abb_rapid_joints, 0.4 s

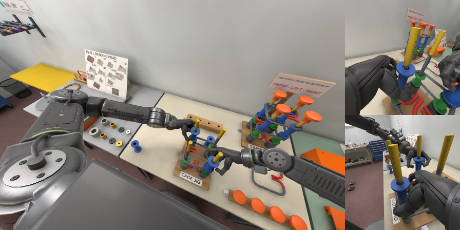R joints 66 61 -95 126 115 -33 -2, 303 -55 170, -60 42 -68, 58 82 0, 23, tips 14 15 91, 14 63 92, 5 37 58, -8 34 51, -18 34 45. L joints 66 59 -97 124 47 -17 82, 405 39 167, -25 -73 -64, -95 32 0, 23, tips 13 -15 91, 14 -63 91, 5 -37 58, -9 -34 51, -18 -34 46. Torso joints 797. Base. Camera 123 30 642, 58 25 -78, 40 -92 0
T_ROB_R: MoveAbsJ [66.3,60.7,-95.4,125.6,114.7,-33.5,-1.8], vmax, fine, tool0;
T_ROB_R: g_MoveTo 22.6;
T_ROB_R: Set_thumb [13.5,15.2,90.7];
T_ROB_R: Set_index [13.6,63.5,91.8];
T_ROB_R: Set_middle [5.5,37.3,58.5];
T_ROB_R: Set_ring [-8.1,33.7,51.3];
T_ROB_R: Set_little [-18.2,34.3,45.0];
T_ROB_L: MoveAbsJ [65.7,58.8,-96.5,124.3,46.6,-16.8,82.5], vmax, fine, tool0;
T_ROB_L: g_MoveTo 22.9;
T_ROB_L: Set_thumb [13.4,-14.8,90.7];
T_ROB_L: Set_index [13.6,-63.5,91.3];
T_ROB_L: Set_middle [5.4,-37.3,57.9];
T_ROB_L: Set_ring [-8.7,-34.0,51.3];
T_ROB_L: Set_little [-18.4,-34.4,46.1];
Set_torso [796.8];
Set_base [0.0,0.0,0.0];

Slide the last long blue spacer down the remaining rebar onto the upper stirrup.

T_ROB_R: MoveAbsJ [66.3,61.7,-92.5,122.0,120.4,-37.8,-7.0], vmax, fine, tool0;
T_ROB_R: g_MoveTo 23.0;
T_ROB_R: Set_thumb [13.4,14.8,90.7];
T_ROB_R: Set_index [13.5,63.9,91.7];
T_ROB_R: Set_middle [5.5,37.0,61.7];
T_ROB_R: Set_ring [-8.2,34.0,55.5];
T_ROB_R: Set_little [-18.4,33.8,47.4];
T_ROB_L: MoveAbsJ [83.9,61.2,-116.0,122.1,60.8,-6.5,73.3], vmax, fine, tool0;
T_ROB_L: g_MoveTo 23.3;
T_ROB_L: Set_thumb [13.3,-14.4,90.6];
T_ROB_L: Set_index [13.5,-63.5,91.2];
T_ROB_L: Set_middle [5.4,-36.9,61.1];
T_ROB_L: Set_ring [-8.7,-34.0,53.3];
T_ROB_L: Set_little [-17.4,-32.3,49.1];
